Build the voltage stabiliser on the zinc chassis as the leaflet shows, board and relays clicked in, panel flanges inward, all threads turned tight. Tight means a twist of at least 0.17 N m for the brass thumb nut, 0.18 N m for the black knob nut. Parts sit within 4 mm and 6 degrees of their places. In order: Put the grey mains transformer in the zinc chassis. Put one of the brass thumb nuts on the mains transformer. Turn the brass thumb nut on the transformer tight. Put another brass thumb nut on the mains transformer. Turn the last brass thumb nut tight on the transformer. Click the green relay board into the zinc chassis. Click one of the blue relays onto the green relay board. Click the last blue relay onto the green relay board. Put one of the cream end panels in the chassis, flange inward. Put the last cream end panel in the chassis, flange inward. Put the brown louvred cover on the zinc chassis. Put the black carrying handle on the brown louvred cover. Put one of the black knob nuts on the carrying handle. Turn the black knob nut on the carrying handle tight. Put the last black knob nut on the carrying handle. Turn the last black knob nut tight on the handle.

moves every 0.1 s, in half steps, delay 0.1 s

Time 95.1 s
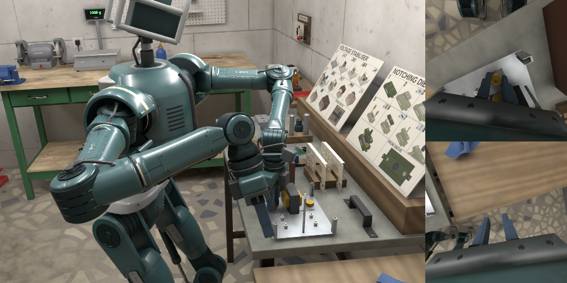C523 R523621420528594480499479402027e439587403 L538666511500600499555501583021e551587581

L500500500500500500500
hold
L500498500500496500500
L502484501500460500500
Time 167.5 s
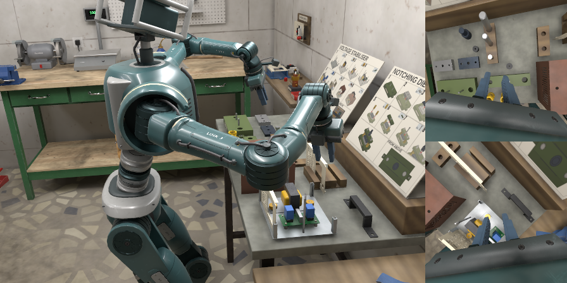C523 R574627515521594526590492456027e523593436 L546622636532594513478521405026e466569670

R523510613506456505500
R523512613506458505500
R521512609506460505500
R519516604504462505500
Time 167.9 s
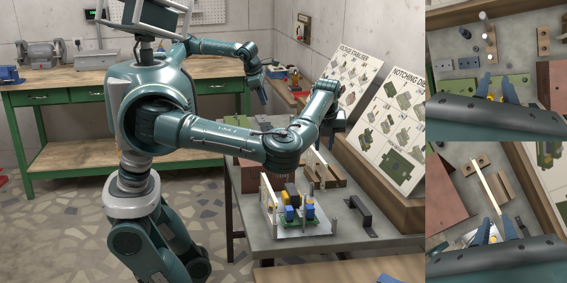C523 R579629540507593535599498487027e534595456 L546622636532594513478521405026e466569670

R515524584504470502500
R510530564504480502500
R506530537502490501500
R503524517
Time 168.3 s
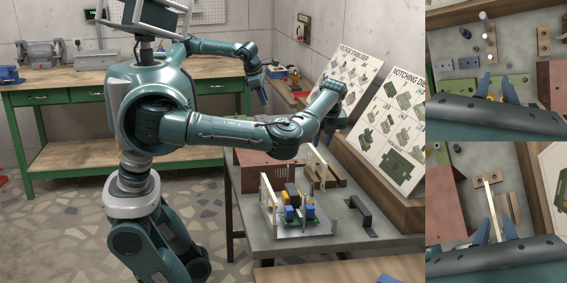C523 R582635557497592538600501507027e537596476 L546622636532594513478521405026e466569670

R500512504501500498500
hold
hold
R501500498500500500500
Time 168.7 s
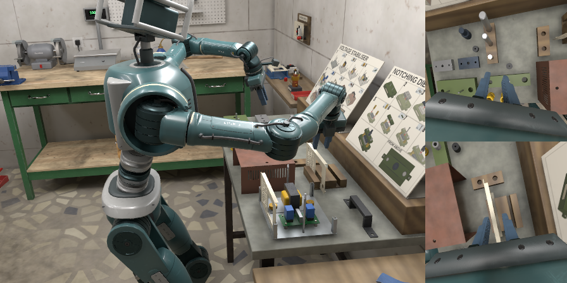C523 R582637558497592538600500508027e537597478 L546622636532594513478521405026e466569670

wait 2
R493510501
R485522503503500499500
R486540511
R494548517500500500500
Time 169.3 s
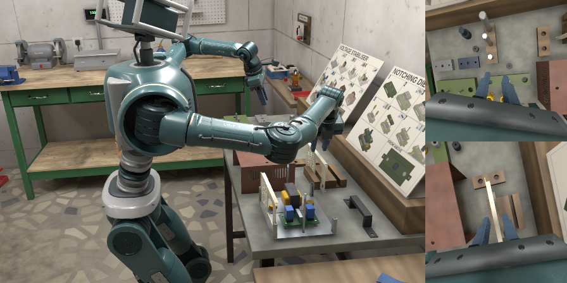C523 R580640559498592539600499508027e537599477 L546622636532594513478521405026e466569670

R497542519
R500530513
R499516506
hold
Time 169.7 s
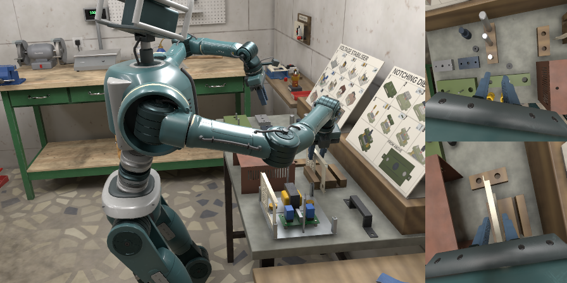C523 R579648562497592539600500508027e536603480 L546622636532594513478521405026e466569670

hold
R500500500500500500479
hold
hold
hold
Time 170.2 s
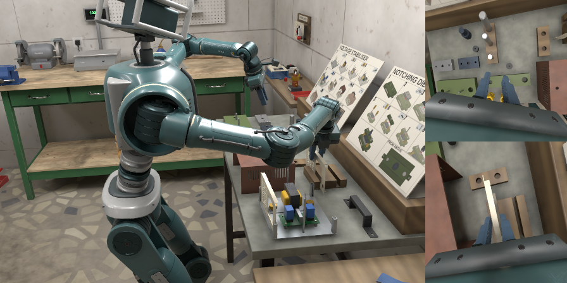C523 R579649562497592539600500508015e536603480 L546622636532594513478521405026e466569670

hold
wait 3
R500490500
R500480500
R500464500
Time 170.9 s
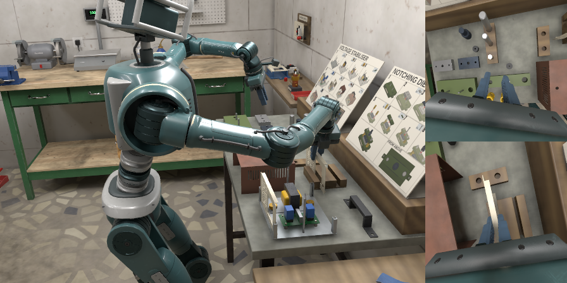C523 R579648562497592539600500508010e536603480 L546622636532594513478521405026e466569670

R500450500
R502430501
R502414501
R499398497500506500500
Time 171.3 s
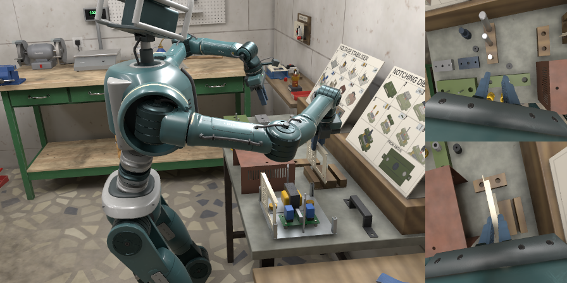C523 R580637562497592539600500508010e537597480 L546622636531594513478521405026e466569670

R500394491500516500500
R501410480500532500500
R501434471502546501500
R500464464502556501500
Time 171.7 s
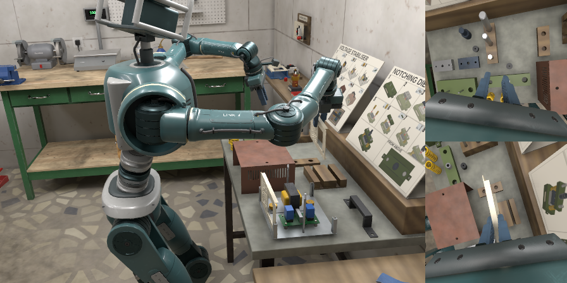C523 R579616560502592539600499495010e538587478 L546622636532594513478521405026e466569670

R499484462499560502500
R499496459499562502500
R499498459499564502500
R499498459499564502500
